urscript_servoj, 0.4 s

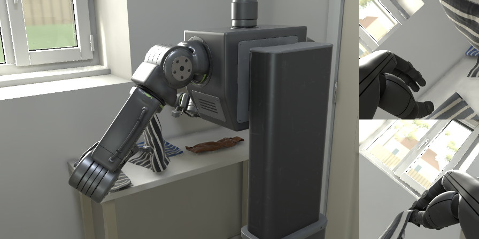R joints 21 22 -52 116 143 44 -118, 528 20 1066, 75 28 -59, 55 21 81, 0, tips 10 35 105, 17 40 105, 2 40 106, -10 38 102, -23 40 92. L joints 0 43 -34 115 -25 -31 64, 499 172 927, 57 -14 -81, -79 19 -59, 24, tips 12 -21 104, 17 -57 105, 3 -57 105, -11 -57 102, -23 -59 92. Torso joints 825. Base. Camera -694 675 1420, 81 -51 -29, -54 -84 -3
servoj([0.3738, 0.3789, -0.9135, 2.0283, 2.4904, 0.7631, -2.0638]) # right
rq_move(255) # right
set_thumb([0.010, 0.035, 0.105]) # right
set_index([0.017, 0.040, 0.105]) # right
set_middle([0.002, 0.040, 0.106]) # right
set_ring([-0.010, 0.038, 0.102]) # right
set_little([-0.023, 0.040, 0.092]) # right
servoj([0.0049, 0.7458, -0.5987, 2.0015, -0.4407, -0.5394, 1.1242]) # left
rq_move(180) # left
set_thumb([0.012, -0.021, 0.104]) # left
set_index([0.017, -0.057, 0.105]) # left
set_middle([0.003, -0.057, 0.105]) # left
set_ring([-0.011, -0.057, 0.102]) # left
set_little([-0.023, -0.059, 0.092]) # left
set_torso([0.825])
set_base([0.000, 0.000, 0.0000])

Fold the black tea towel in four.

servoj([0.3893, 0.3652, -0.9183, 2.0265, 2.5043, 0.7750, -2.0783]) # right
set_thumb([0.015, 0.059, 0.094]) # right
set_index([0.015, 0.027, 0.099]) # right
set_middle([0.004, 0.032, 0.102]) # right
servoj([-0.0243, 0.7341, -0.5781, 1.9997, -0.4749, -0.5376, 1.1377]) # left
set_index([0.017, -0.058, 0.105]) # left
set_middle([0.003, -0.058, 0.105]) # left
set_base([0.000, 0.000, 0.0001])
